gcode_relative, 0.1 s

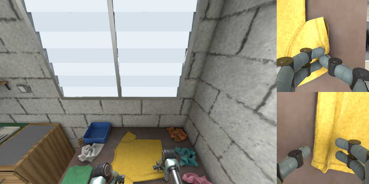R 457 -166 43, -1 8 -100, 96 27 1, 39, tips 0 -29 145, 12 27 146, -12 28 146. L 382 112 51, 0 -37 -93, -100 0 0, 0, tips 0 3 141, 12 -6 145, -12 -7 145. Base. Head 0 28. Camera 144 0 880, 88 0 -47, 0 -100 0

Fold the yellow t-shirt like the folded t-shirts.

T1 G91 G1 X-1.1 Y-1.2 Z-0.5 A0.5 B0.0 C3.7 S39.9
